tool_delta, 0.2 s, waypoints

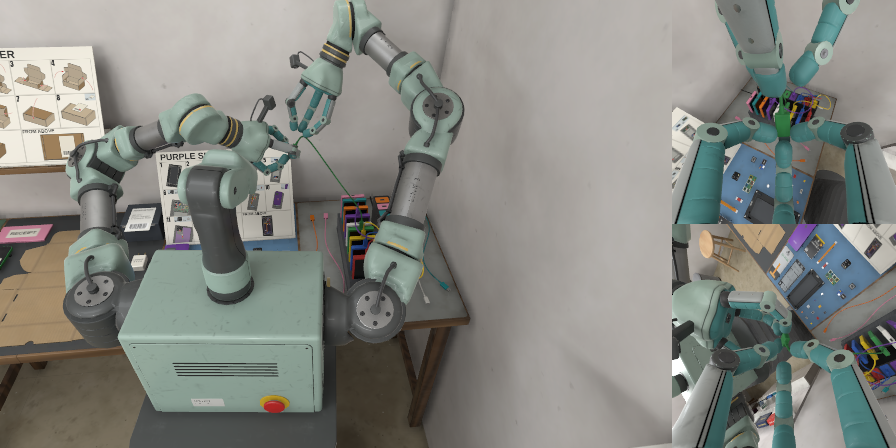R -68 472 868, -43 86 -29, 82 50 28, 18, tips 0 -16 147, 15 8 147, -15 9 147. L -93 534 847, 70 59 41, 69 -41 -59, 11, tips 0 16 133, 13 -9 133, -7 -4 128. Base. Camera 1002, 1 66 75, 100 -2 0

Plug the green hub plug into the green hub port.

R499503518503499500493t500504499i495497498m505497498 L500500500500500500489t500496498i497506497m498499502 B500500500
